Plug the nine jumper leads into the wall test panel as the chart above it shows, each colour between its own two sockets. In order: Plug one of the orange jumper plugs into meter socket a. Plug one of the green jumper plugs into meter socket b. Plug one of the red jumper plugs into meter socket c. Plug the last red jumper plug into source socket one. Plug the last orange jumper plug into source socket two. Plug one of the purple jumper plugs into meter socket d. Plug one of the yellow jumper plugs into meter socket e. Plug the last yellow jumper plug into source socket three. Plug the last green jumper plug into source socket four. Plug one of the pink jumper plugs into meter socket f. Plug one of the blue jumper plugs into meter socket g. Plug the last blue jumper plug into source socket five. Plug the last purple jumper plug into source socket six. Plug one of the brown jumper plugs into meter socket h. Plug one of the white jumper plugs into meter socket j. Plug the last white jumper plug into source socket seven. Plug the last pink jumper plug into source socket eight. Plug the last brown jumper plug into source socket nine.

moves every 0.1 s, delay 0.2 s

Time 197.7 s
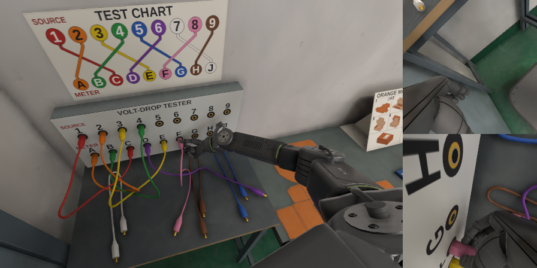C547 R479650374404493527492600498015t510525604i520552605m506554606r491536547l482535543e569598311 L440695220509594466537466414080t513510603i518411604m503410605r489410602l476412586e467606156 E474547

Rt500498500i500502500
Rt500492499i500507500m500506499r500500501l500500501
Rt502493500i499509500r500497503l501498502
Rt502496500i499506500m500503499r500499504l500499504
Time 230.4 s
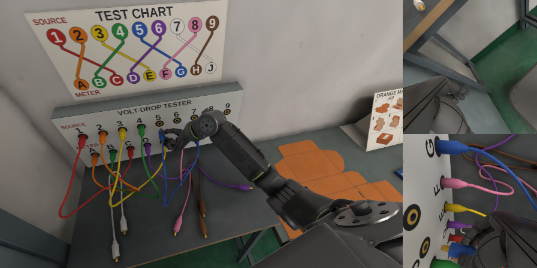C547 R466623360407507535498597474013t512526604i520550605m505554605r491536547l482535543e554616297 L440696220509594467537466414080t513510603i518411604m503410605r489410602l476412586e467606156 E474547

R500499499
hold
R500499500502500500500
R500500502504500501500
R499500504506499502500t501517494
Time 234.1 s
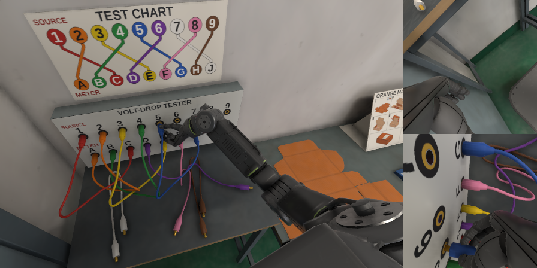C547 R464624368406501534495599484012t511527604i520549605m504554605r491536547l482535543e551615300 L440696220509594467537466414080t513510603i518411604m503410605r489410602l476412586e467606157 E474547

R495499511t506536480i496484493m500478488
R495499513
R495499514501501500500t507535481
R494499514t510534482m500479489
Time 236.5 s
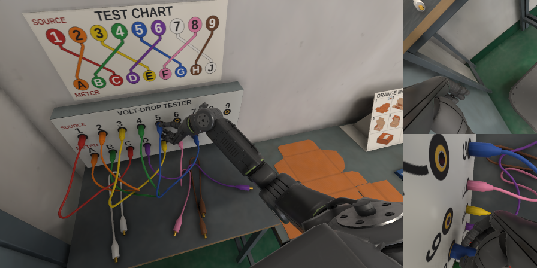C547 R463624370406501535495599485015t508524604i518550605m501555606r491536547l482535543e550615300 L440695220509594466537466414080t513510603i518411604m503410605r489410602l476412586e467606156 E474547

Rt501494500i500506500m500505500r500500501l500500501
Rt503493500i501510500m502508500r500498503l500499503
Rt504495501i502510500m503506500r500498506l501498505
Ri502505500m504501500r500499503l500499503
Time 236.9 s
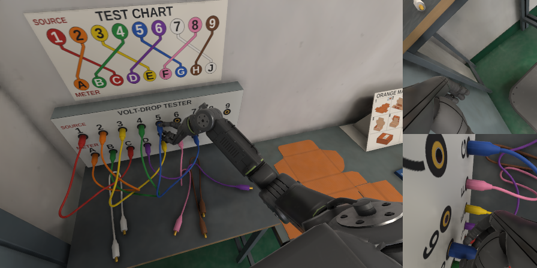C547 R463624370406501535495599485026t509520604i517556605m500560605r491536548l481535544e550615300 L440696220509594467537466414080t513510603i518411604m503410605r489410602l476412586e467606156 E474547

R502499499i502500500m503498500r500498503l501498503
R508496499t501501500m502497500r500499503l501499502
R515490498l501499502
R522476497m501499500
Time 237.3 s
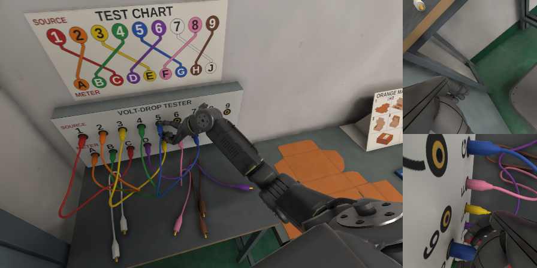C547 R463624370406501535495599485030t512518604i520561605m504561605r491533553l482532548e550615300 L440696220509594466537466414080t513510603i518411604m503410605r489410602l476412586e467606156 E474547

R525462496501498499500m501500500r500500501l500500501e523490508
R522452497510492497500
R517447497520483495500
R512447498528477493500l500501501e526469526
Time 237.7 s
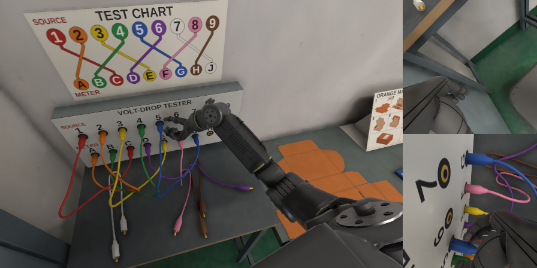C547 R470615369406501533496599487029t512519604i520560605m505561605r491533555l482532549e556613302 L440695220509594466537466414080t513510603i518411604m503410605r489410602l476412586e467606156 E474547

R508445499533472491500e529459531
R506442499535471490500e529452534
R505439498535470490500e525448533
R504440495535470490500e521447530
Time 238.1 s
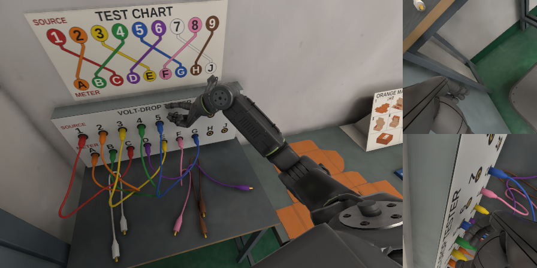C547 R473598368400503508505598519029t512519604i520560605m505560605r491533555l482533550e564602310 L440696220509594466537466414080t513510603i518411604m503410605r489410602l476412586e467606156 E474547

R503443491535469490500e517448526
R502450486535469489500e516450521
R500457481534469489500e512453518
R499466476534469488500e511458513
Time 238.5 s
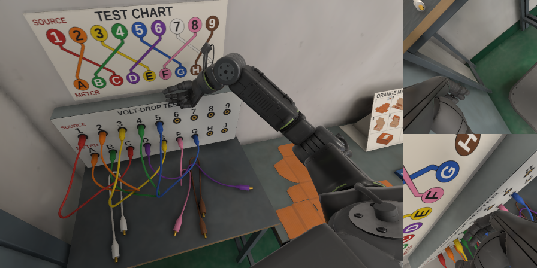C547 R474581365403516480503584555029t512519604i520560605m505560605r491533555l482533550e570586319 L440696220509594466537466414080t513510603i518411604m503410605r489410602l476412586e467606156 E474547

R497475471533468488500e510461510
R496484465532467487500e506471507
R494493459531466487500e504474506
R493504453530466486500e503481504
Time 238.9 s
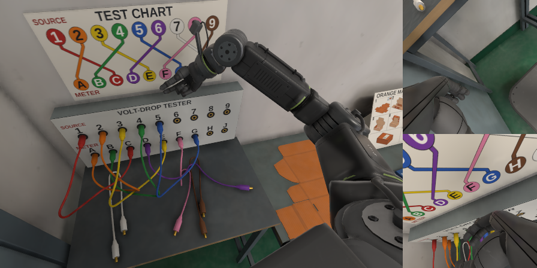C547 R473573357418539459489560579029t512519604i520560605m505560605r491533555l482533550e573574323 L440696220509594466537466414080t513510603i518411604m503410605r489410602l476412586e467606156 E474547

R492513447529465486500e499485504
R491523441528464485500e498486504
R490531436526463485500e495492504
R491539433525462485500e490494505
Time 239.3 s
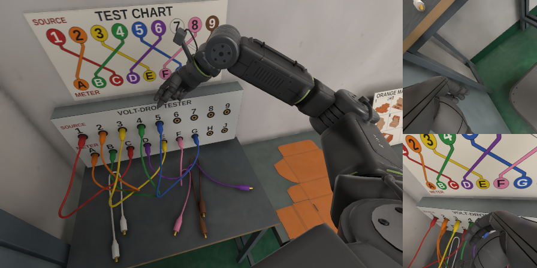C547 R472577342442565450466536587029t512519604i520560605m505560605r491533555l482533550e573568324 L440695220509594466537466414080t513510603i518411604m503410605r489410602l476412586e467606156 E474547

R493544433523462485500e487494506
R498547436521461484500e485496507
R503548440519460484500e482494507
R510548446517459484500e485493507
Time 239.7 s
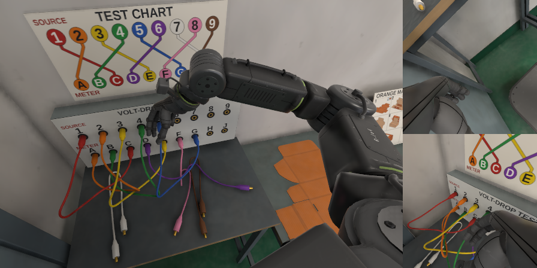C547 R470590322475585453437523575029t512519604i520560605m505560605r491533555l482533550e570567326 L440696220509594466537466414080t513510603i518411604m503410605r489410602l476412586e467606156 E474547

R516548451515458484500e484492506
R522548457513457484500e488495505
R528548463511456485500e492499503
R534548469509455485500e496504501
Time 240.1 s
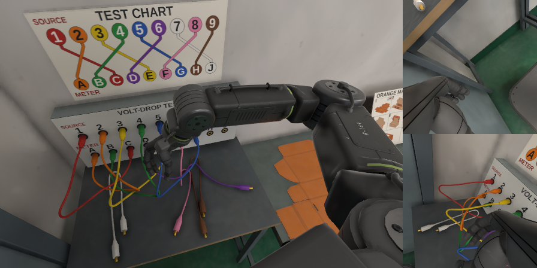C547 R475606307509593465414525545029t512519604i520560605m505560605r491533555l482533550e565565328 L440695220509594466537466414080t513510603i518411604m503410605r489410602l476412586e467606156 E474547

R540548474506455486500e499500500
R547547480503455486500e504501498
R552546485501455487500e511503496
R557545491499454488500e516507493
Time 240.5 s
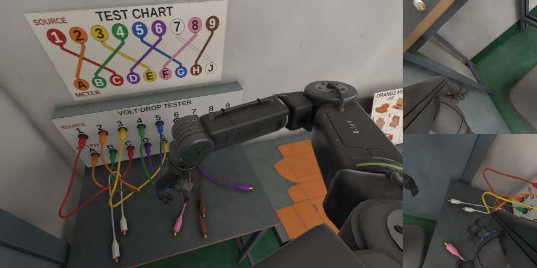C547 R488621299535592484407536504029t512519604i520560605m505560605r491533555l482533550e565565328 L440696220509594466537466414080t513510603i518411604m503410605r489410602l476412586e467606156 E474547

R559545496496454488500e519507493
R559543502493454489500
R556541507491454490500e512502495
R551538513488455491500e505499498
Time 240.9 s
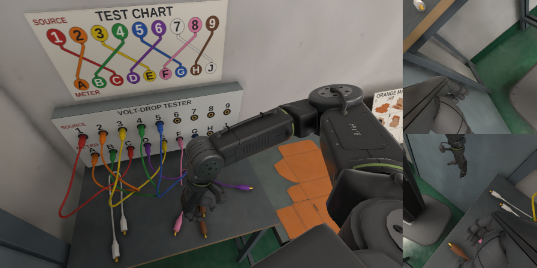C547 R506635298550587503421547461029t512519604i520560605m505560605r491533555l482533550e570567326 L440695220509594467537466414080t513510603i518411604m503410605r489410602l476412586e467606156 E474547

R546536519486455492500e498498501
R540533525484456493500e489496505
R535530531482457494500e486498506
R530529541482462496500e480496508
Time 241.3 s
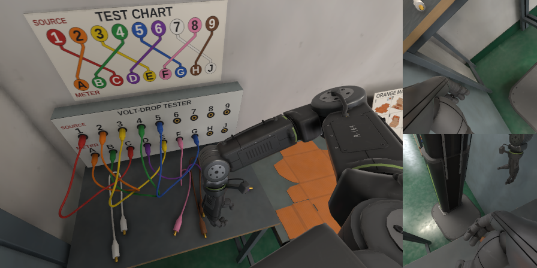C547 R521647303553583516454544423029t512519604i520560605m505560605r491533555l482533550e571567326 L440696220509594467537466414080t513510603i518411604m503410605r489410602l476412586e467606156 E474547

R526528551483468497500e476499508
R520526560488479498500e479502506
R513522565e481506504
R506516560e480507504
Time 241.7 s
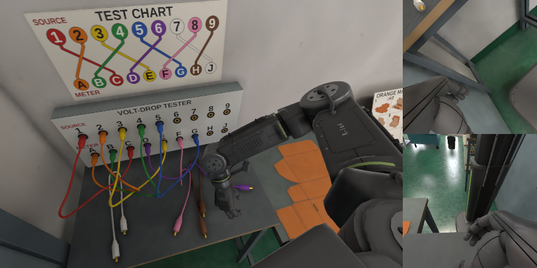C547 R530656317550585519487529405029t512519604i520560605m505560605r491533555l482533550e565567328 L440695220509594467537466414080t513510603i518411604m503410605r489410602l476412586e467606156 E474547

R502511551e482507503
R499506534501499500500
hold
hold
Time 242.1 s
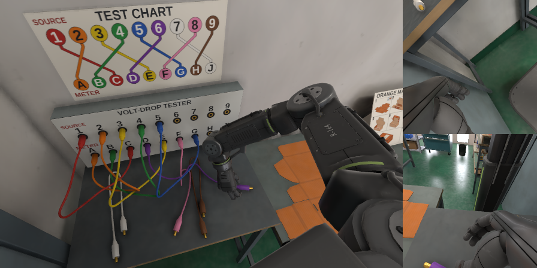C547 R531660333549585519491527404029t512519604i520560605m505560605r491533555l482533550e560569328 L440696220509594466537466414080t513510603i518411604m503410605r489410602l476412586e467606156 E474547

hold
R500499500
hold
R501500500
R504507501
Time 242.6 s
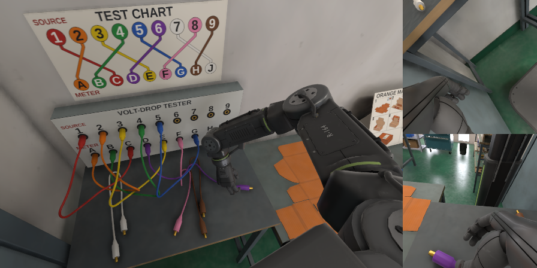C547 R531661336549585520491527404029t512519604i520560605m505560605r491533555l482533550e559569329 L440696220509594466537466414080t513510603i518411604m503410605r489410602l476412586e467606156 E474547

R508515503501501501500
R512523505
R515528506501501502500
R516528506
R515525505
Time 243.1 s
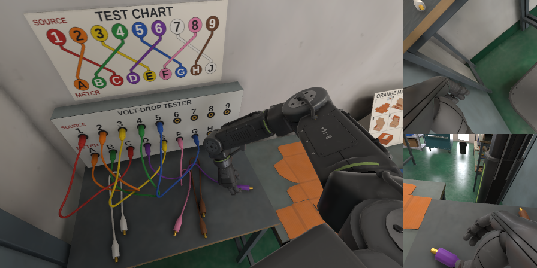C547 R534665337549585520490528404029t512519604i520560605m505560605r491533555l482533550e559573328 L440696220509594467537466414080t513510603i518411604m503410605r489410602l476412586e467606156 E474547

R512520504
R509515502
R505509501
hold
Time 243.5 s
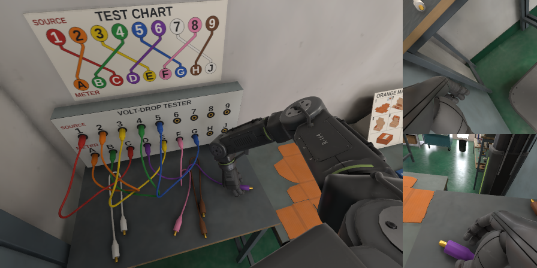C547 R538673339548586520489528405029t512519604i520560605m505560605r491533555l482533550e559577326 L440696220509594466537466414080t513510603i518411604m503410605r489410602l476412586e467606156 E474547

hold
Rm500503502
hold
Rm499504503
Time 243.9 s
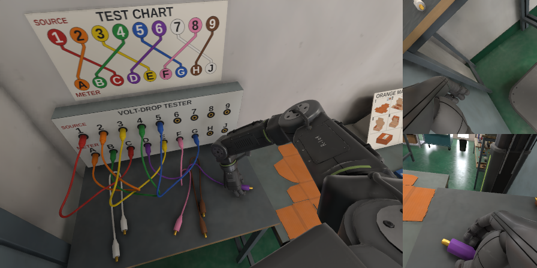C547 R539674339548586520489528404028t512519604i520560605m506558604r491533555l482533550e559578327 L440696220509594467537466414080t513510603i518411604m503410605r489410602l476412586e467606157 E474547

Rt500502500i500499500m499501502
Rt500508500i500493501m500495502
R501501501t500510500i500490500m500491501
Rt501502500i500498500m500501501
Rt501506498i499500499m499501500l500500499
Rt501511496i499499498m499498498r500500498l500500498
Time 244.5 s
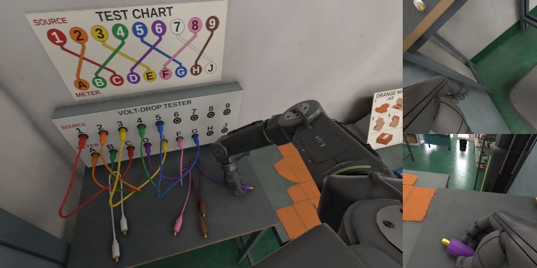C547 R539674339548586520490528405017t512524605i520553605m506553605r491533555l482533550e559578327 L440696220509594467537466414080t513510603i518411604m503410605r489410602l476412586e467606157 E474547

R500500499500501500500t501514496i499496499m499495499l501500498
R500499499t500511497m500494499r500500497l501500498
R500497499t500511497i499495499m500494498l501500498
R500492499t500512497i499494499m500493498r500500498
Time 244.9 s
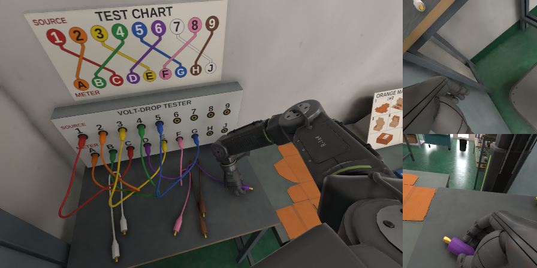C547 R539674339548586519489528405015t513527604i519554605m505554604r492533553l482533548e559578326 L440696220509594467537466414080t513510603i518411604m503410605r489410602l476412586e467606156 E474547

R500486499t500510497i500495499m500494498r500500498l500500498
R500479499t499507498i500497499m500495498r500500498
R500475499r500500498l500500498e508482504
R500480499t500508498r500501498
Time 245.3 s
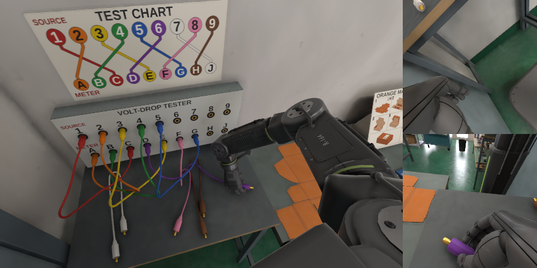C547 R539671339548586519489528405014t513526604i520553605m506554605r492533550l482533546e561576326 L440696220509594466537466414080t513510603i518411604m503410605r489410602l476412586e467606156 E474547

R500487499l500501498
hold
hold
Rm499494499r500501499l500501499
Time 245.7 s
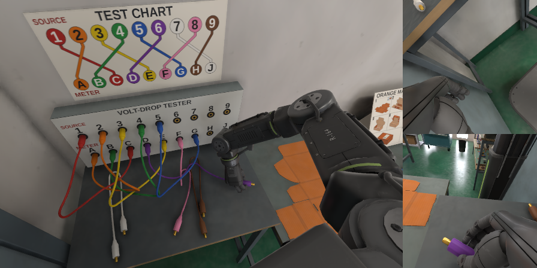C547 R539666339548586519489528405015t512526604i519553604m506553604r492534549l482534544e562571327 L440695220509594466537466414080t513510603i518411604m503410605r489410602l476412586e467606156 E474547

hold
R500498499t500511497i500496500m500493498
R500488504501505502500t501517494i499494498m500491496r500501499
R501476510502512504500i499493498
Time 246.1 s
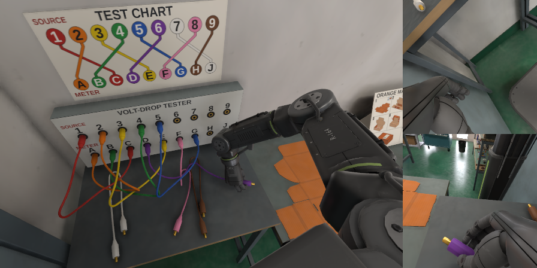C547 R539666339548586519489528405014t512526604i520553605m505553605r492535548l482535543e562571327 L440695220509594466537466414080t513510603i518411604m503410605r489410602l476412586e467606156 E474547

R500460518502520506500t501518494i499493498m499490496
R499449523502527508500e527474496
R496442526501532509500t501519493i499492498m499489495e526468495
R492439527500536510500t502521492i499491497m500487494e524469494
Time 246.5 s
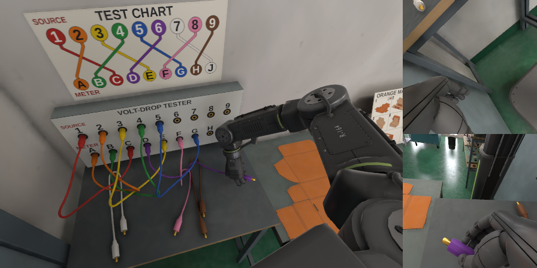C547 R539657344546588513472528408013t512527604i519552605m505553605r492536547l482535543e568566326 L440695220509594466537466414080t513510603i518411604m503410605r489410602l476412586e467606156 E474547

R487440525498538510500t502523490i499490496m500486493e517474496
R482442523496539510500t503525490i499490496
R477446520494539509500
R473450518493538509500m498485493
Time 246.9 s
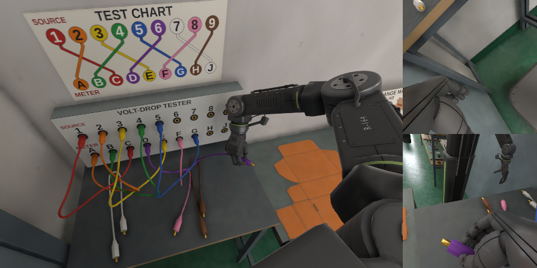C547 R535639351538592496436523426012t511527604i520551604m506553605r492536547l482535543e575558325 L440696220509594466537466414080t513510603i518411604m503410605r489410602l476412586e467606156 E474547

R468454515491538508500
R463457512489537508500
R458461509487537508500e497494502
R453465506485536508500e496499502
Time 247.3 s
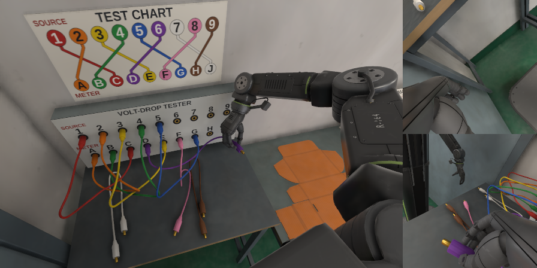C547 R526625356524594475411511457012t511527604i520551604m504553605r492536547l482535543e576556325 L440696220509594466537466414080t513510603i518411604m503410605r489410602l476412586e467606156 E474547

R447470502483536508500e494500503
R442474499482535508500
R437478496480534507500t505525489m501483491
R435482494479533507500e491514503
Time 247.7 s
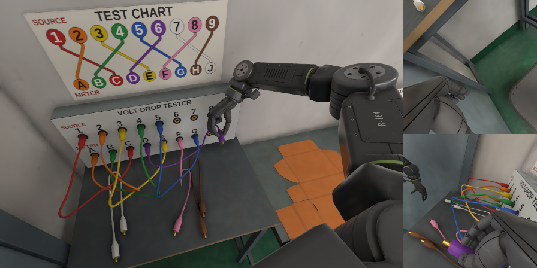C547 R510614357503589454400499492011t511528604i520550604m503553605r492536547l482535543e574555325 L440695220509594467537466414080t513510603i518411604m503410605r489410602l476412586e467606156 E474547

R437485493477533507500e495523500
R441487492476532507500e496530499
R447488492475531507500e498532497
R454490493474530506500e500531495
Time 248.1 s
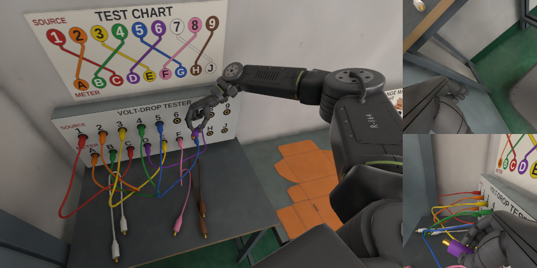C547 R490609355479575438404495527010t513528604i520550604m505552605r492536547l482535543e572560326 L440696220509594466537466414080t513510603i518411604m503410605r489410602l476412586e467606156 E474547

R462492494473529506500e502532493
R469494494472529506500t502525489i498491497e505529492
R477497495471528506500e509526490
R486499495470527506500e513523488
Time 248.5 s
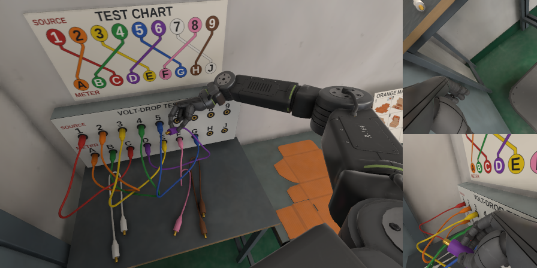C547 R476605353454554430417502556010t513528604i520550604m505552605r492536547l482535543e572569325 L440696220509594466537466414080t513510603i518411604m503410605r489410602l476412586e467606156 E474547

R496501496469525506500e516523486
R505502497468524505500e520521483
R517505498467523505500t500521492i499493498m500486493e525519480
R526506499467522504500t499517494i499495499m500487494e529518476
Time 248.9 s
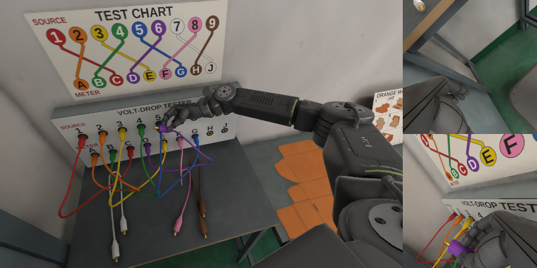C547 R472604353432528432435519573010t513528604i519550604m505552605r492536547l482535543e576576321 L440695220509594466537466414080t513510603i518411604m503410605r489410602l476412586e467606156 E474547

R533508500467521503500e532515473
R536509500466520503500i499496499e532513472
R535511499466520502500m499488494e529509474
R532512499465519502500e527505476
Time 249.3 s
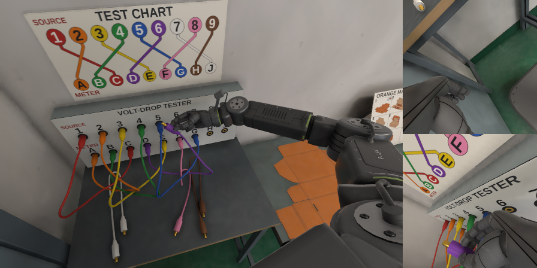C547 R480606353417503444451544575011t511527604i519549605m506552605r492536547l482535543e585581313 L440696220509594466537466414080t513510603i518411604m503410605r489410602l476412586e467606156 E474547

R527512498465519501500e523501479
R522513498465519500500e519497484
R515513497465518498500
R509514497465518497500
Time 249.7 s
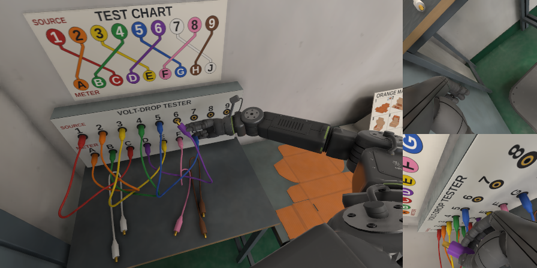C547 R489609354407485465465570563011t511527604i519549605m506552605r492536547l482535543e593582306 L440696220509594466537466414080t513510603i518411604m503410605r489410602l476412586e467606156 E474547

R501515496465518496500t502517494i500498499
R494516496465519495500
R489516499466519495500
R486516503466520494500t503520492i499496498m499485492
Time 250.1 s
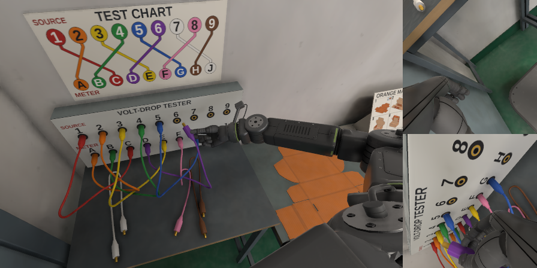C547 R491614354402480491478590538011t511528604i519549604m506552605r492536547l482535543e595577306 L440696220509594467537466414080t513510603i518411604m503410605r489410602l476412586e467606156 E474547

R485516508469519494500t503523491i499494498m499484492
R485516514473517494500t503525489i499494498m498483491
R485516521481512495500t503525489
R486515525m499483490
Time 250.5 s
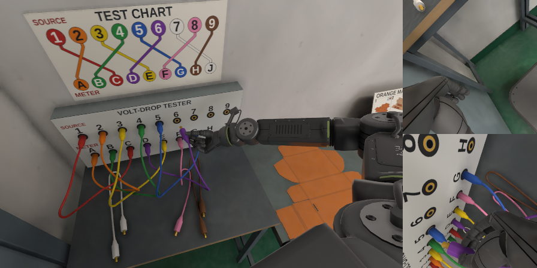C547 R486619357402486516488599509010t512528604i519549604m505552605r492536547l482535543e590570314 L440696220509594466537466414080t513510603i518411604m503410605r489410602l476412586e467606156 E474547

R490511520t501520491m504481489
R494506512
Rt497519491i499494498
Rt496517493i499498499m500483491
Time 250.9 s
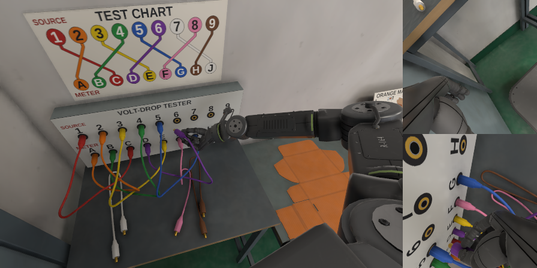C547 R483623363403491523491600500005t515532604i519547604m504552605r492536547l482535543e584571318 L440696220509594466537466414080t513510603i518411604m503410605r489410602l476412586e467606156 E474547

Rt495512495i500501500m499487493
Ri500503501m498487494
hold
Rt499514495i500497499
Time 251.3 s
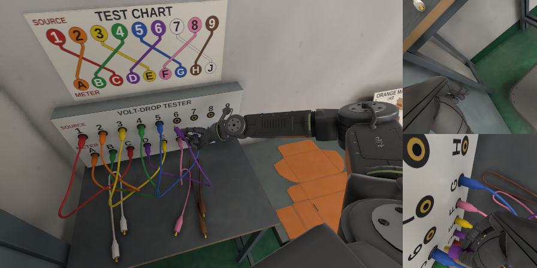C547 R483624364403491523491600500007t512530604i519547603m506552605r492536547l482535543e584571318 L440696220509594466537466414080t513510603i518411604m503410605r489410602l476412586e467606156 E474547

Rm500485492
hold
R499499499500502500500
R499499499500505500500t501516494i500499500m497486493
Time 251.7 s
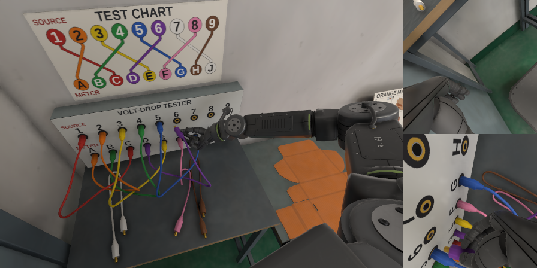C547 R483624364403491523491600500006t511529604i519544603m507552605r492536547l482535543e584571318 L440696220509594466537466414080t513510603i518411604m503410605r489410602l476412586e467606156 E474547

R499500500499509499500
R499499500499511499500
R499499501499513500500e475456520
R501499502499514500500t501517494i499499499m499484492
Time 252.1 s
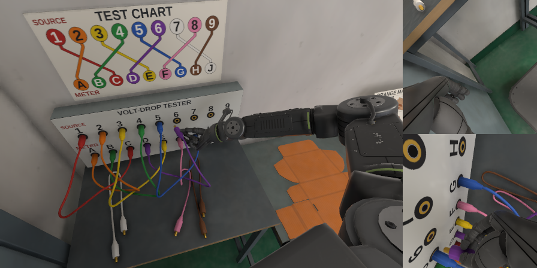C547 R482624364405492530491600500005t511530604i519543603m505552605r492536547l482535543e581565321 L440696220509594466537466414080t513510603i518411604m503410605r489410602l476412586e467606156 E474547

R501499503499514500500t501519493i499498499m500483491e475465515
R502500503500514499500t501520492i499497499m500482490
R502500502500512499500m500481490
R502500501500511499500t501493502i502507503m498505504r500500502l500499501e487489505
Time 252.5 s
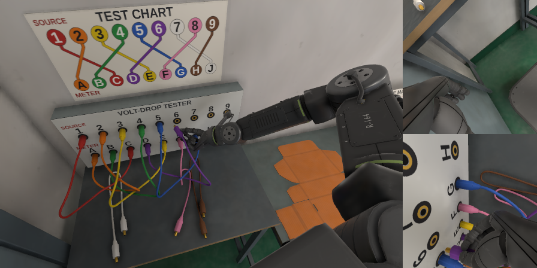C547 R482624366410491543491600500000t511536602i518542602m508545601r492536547l482535543e574554326 L440696220509594466537466414080t513510603i518411604m503410605r489410602l476412586e467606156 E474547

Rm499505504r500498506l501498505
Rm501506504
hold
Rr500500502
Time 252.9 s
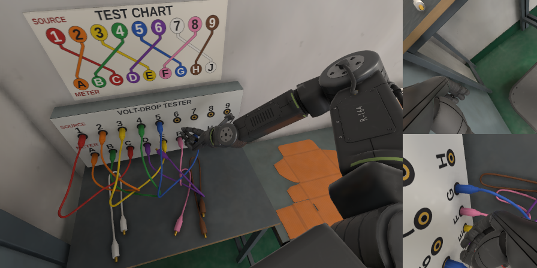C547 R483623366414492551491600501005t512530604i520548605m505548605r492534552l482533547e571551327 L440695220509594467537466414080t513510603i518411604m503410605r489410602l476412586e467606156 E474547

Rr500500502l500500501
Rl500500502
Rt500499500i500502500m500501500r500500502
R497500499500499501500t500493500i500508500m500507500
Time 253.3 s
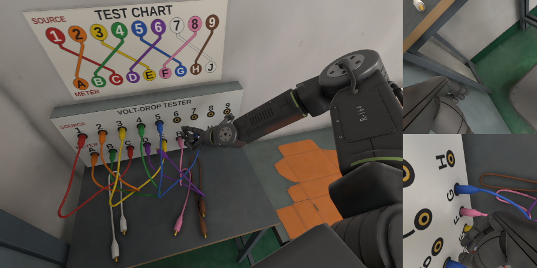C547 R483623366415492552492600501007t512529604i520549605m506549605r492534554l482533549e571550327 L440695220509594466537466414080t513510603i518411604m503410605r489410602l476412586e467606156 E474547

R494500498500496502500t500491500i500509500m500509500
R490501498499493503500
R487502497499489504500
R485503497499487505500
